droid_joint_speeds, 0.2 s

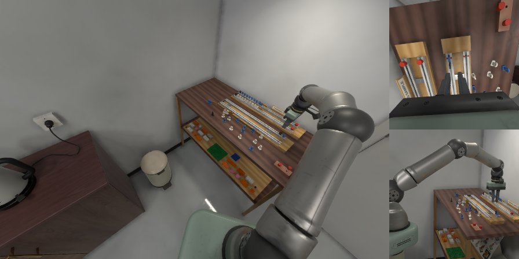R joints 26 54 18 61 -16 67 -61, 681 -196 948, 0 0 -100, -79 62 0, 16. Torso joints 536. Base. Camera 7 170 1544, 63 18 -75, 27 -96 0

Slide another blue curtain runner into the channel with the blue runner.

[-0.35, -0.07, -0.03, 0.19, 0.02, -0.09, 0.45, 0.89, 0.000, 0.000, 0.000, 0.00]
